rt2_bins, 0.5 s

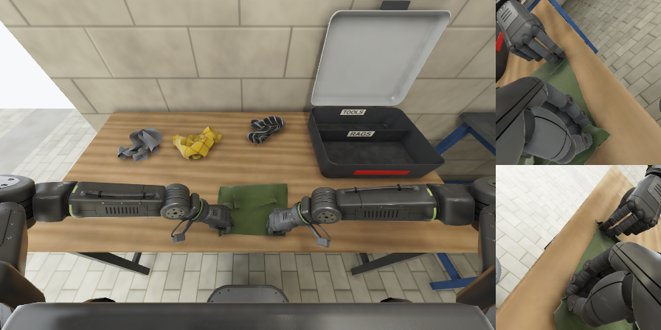R 317 -94 12, 0 1 -100, 3 100 1, 0, tips 12 39 102, 19 47 104, 5 43 102, -8 35 48, -18 35 43. L 328 82 12, 0 -1 -100, -4 100 -1, 0, tips 13 -36 103, 20 -47 104, 5 -47 104, -8 -34 50, -18 -33 45. Base. Head 0 52. Camera 127 0 603, 62 0 -79, 0 -100 0

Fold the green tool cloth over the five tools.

0 127 128 129 128 128 128 255 128 128 128 128 126 128 128 127 128 128 128 128 128 128 128 128 128 129 128 128 128 255 128 126 128 128 129 128 128 129 127 127 127 126 128 127 126 128 128 128 128 128
